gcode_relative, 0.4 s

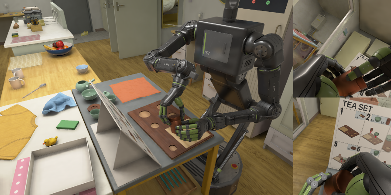R 502 129 928, 5 43 -90, 94 -32 -10, 43, tips 15 16 124, 21 74 125, 4 75 125, -13 69 121, -28 70 109. L 497 143 901, 78 -62 -4, -59 -72 -37, 48, tips 16 -14 124, 21 -77 126, 5 -77 125, -12 -71 121, -28 -71 109. Base. Camera 979 587 1444, -50 -69 -52, -80 61 -3

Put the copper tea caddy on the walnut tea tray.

T1 G91 G1 X0.0 Y0.0 Z0.0 A0.0 B0.0 C0.0 S28.6
T2 G91 G1 X-9.9 Y7.4 Z1.1 A0.0 B0.0 C0.0 S80.6
T2 M100 (thumb) -1.0 14.0 0.2
T2 M100 (index) 0.1 -17.3 0.1
T2 M100 (middle) 0.0 -17.4 0.2
T2 M100 (ring) -0.1 -23.8 0.3
T2 M100 (little) -1.0 -22.5 -3.0
